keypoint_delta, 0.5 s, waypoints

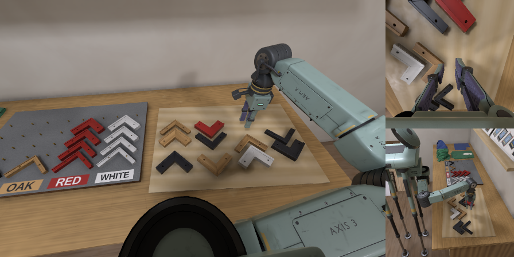R 214 441 411, -1 100 0, 1 0 100, 24. Base. Head -8 50. Camera 526, 0 77 64, 100 0 0

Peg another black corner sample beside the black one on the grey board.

R652503494527500510474499493 B500500500 E500500
